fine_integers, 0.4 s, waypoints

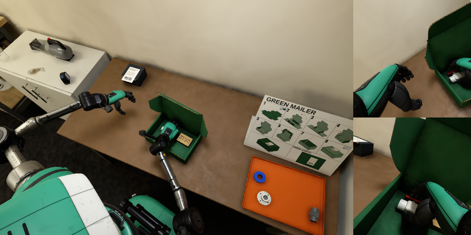R 561 141 33, 23 29 -93, 97 0 24, 46, tips 15 18 124, 21 76 125, 3 81 126, -12 80 121, -27 75 109. L 508 325 196, 12 -21 -97, -99 -3 -12, 63, tips 15 -8 124, 21 -86 125, 4 -86 125, -13 -86 122, -27 -88 109. Base. Camera 240 -224 1027, 36 32 -87, 56 -83 -7
56099,14117,3283,-21158,-22021,-5795,4590,1503,1751,12428,2104,7628,12488,325,8053,12597,-1223,7973,12136,-2750,7460,10934,50787,32548,19558,21797,-21456,3632,6281,1521,-780,12416,2067,-8557,12507,438,-8565,12511,-1261,-8638,12187,-2729,-8788,10928,0,0,0

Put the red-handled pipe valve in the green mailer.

56099,14117,3083,-21116,-22093,-5792,4649,1506,1617,12437,2122,7785,12492,331,8175,12607,-1233,8092,12150,-2749,7609,10934,50749,32506,19541,21784,-21536,3697,6380,1509,-838,12435,2064,-8539,12507,391,-8576,12512,-1258,-8653,12188,-2728,-8726,10929,26,-10,-3
